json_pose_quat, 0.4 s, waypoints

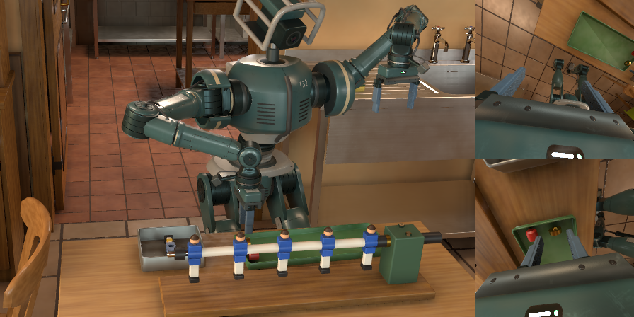R 367 -227 79, 1 0 -100, -99 16 -1, 46. L 345 234 372, 0 0 -100, 0 -100 0, 110. Base. Camera 1870 -972 984, -83 39 -39, 41 91 5
{"right": {"position": [0.367, -0.227, 0.079], "rotation": [0.003, -0.649, 0.761, -0.004], "gripper": 0.046}, "left": {"position": [0.345, 0.234, 0.372], "rotation": [0.000, -1.000, -0.001, -0.001], "gripper": 0.110}, "base": [0.000, 0.000, 0.000]}

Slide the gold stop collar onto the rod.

{"right": {"position": [0.369, -0.225, 0.021], "rotation": [0.004, -0.649, 0.761, -0.002]}}
